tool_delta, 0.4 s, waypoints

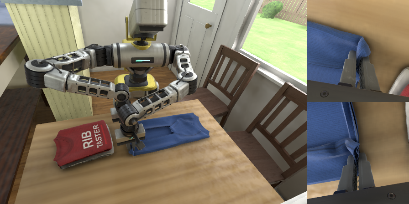R -82 599 513, 6 100 -2, -94 5 -33, 5. L -43 599 401, 4 100 4, -94 5 -32, 7. Base. Camera 1395, 6 64 77, 100 -9 0

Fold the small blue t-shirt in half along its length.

R500496488498499500501 L500495488498499500499 B500500500
